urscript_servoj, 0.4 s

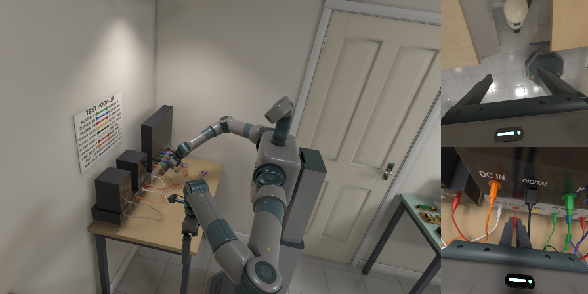R joints 73 53 -102 95 -136 47 65, 718 -360 863, 54 0 -84, 0 -100 0, 10. L joints 81 90 -67 142 -79 98 -127, 333 421 1116, 0 0 -100, 0 -100 0, 128. Torso joints 799. Base. Camera 209 1126 1918, 8 -88 -46, -98 -16 13
servoj([1.2740, 0.9179, -1.7715, 1.6612, -2.3789, 0.8222, 1.1415]) # right
rq_move(234) # right
servoj([1.4080, 1.5637, -1.1717, 2.4812, -1.3851, 1.7149, -2.2101]) # left
rq_move(0) # left
set_torso([0.799])
set_base([0.000, 0.000, 0.0000])

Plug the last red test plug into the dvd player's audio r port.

servoj([1.2683, 0.9077, -1.7668, 1.6417, -2.3791, 0.8137, 1.1331]) # right
rq_move(255) # right
servoj([1.4054, 1.5643, -1.1743, 2.4814, -1.3882, 1.7118, -2.2110]) # left
set_torso([0.800])
